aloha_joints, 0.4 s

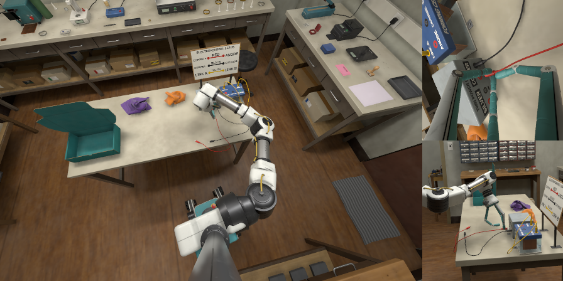R joints 73 38 -63 82 -137 99 99, 695 -291 870, 29 -38 -88, -34 82 -46, 9, tips 0 -8 199, 12 7 167, -9 8 201. Torso joints 319. Base. Camera 86 -30 1820, 37 -15 -92, -38 -93 0
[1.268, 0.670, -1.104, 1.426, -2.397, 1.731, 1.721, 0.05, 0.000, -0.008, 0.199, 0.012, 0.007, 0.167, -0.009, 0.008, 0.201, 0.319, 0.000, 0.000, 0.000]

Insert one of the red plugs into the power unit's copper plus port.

[1.277, 0.655, -1.104, 1.383, -2.405, 1.714, 1.700, 0.00, 0.000, 0.003, 0.195, 0.012, 0.007, 0.167, 0.004, -0.008, 0.194, 0.319, 0.000, 0.000, 0.000]
